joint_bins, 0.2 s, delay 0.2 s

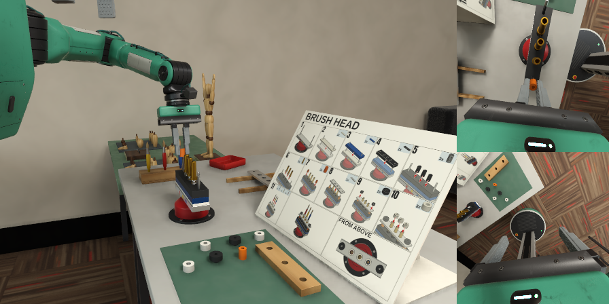R joints 98 38 -59 123 -63 115 -87, 396 -151 453, 0 0 -100, 0 -100 0, 110. L joints 84 85 -99 129 85 -67 -25, 412 364 152, 8 -21 -97, -93 -38 0, 15. Torso joints 686. Base. Camera 574 -591 381, -4 97 -24, 100 4 -1

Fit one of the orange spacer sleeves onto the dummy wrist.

128 128 128 128 128 128 128 255 128 125 128 128 126 125 133 0 128 128 128 128
